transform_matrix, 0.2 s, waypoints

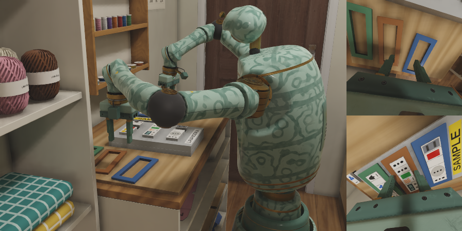R 511 -186 99, 11 -2 -99, 20 98 0, 53. L 497 321 108, 0 0 -100, -100 0 0, 53. Base. Camera 4 1291 532, 29 -90 -31, -95 -31 0
right matrix: -0.974 0.200 0.107 0.511 0.199 0.980 -0.019 -0.186 -0.109 0.003 -0.994 0.099; gripper: 0.053
left matrix: 0.005 -1.000 -0.002 0.497 -1.000 -0.005 0.001 0.321 -0.001 0.002 -1.000 0.108; gripper: 0.053
base: 0.000 0.000 0.000

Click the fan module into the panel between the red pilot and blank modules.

right matrix: -0.859 0.501 0.109 0.503 0.496 0.865 -0.074 -0.232 -0.131 -0.010 -0.991 0.099
left matrix: 0.005 -1.000 -0.003 0.497 -1.000 -0.005 0.002 0.321 -0.002 0.002 -1.000 0.107
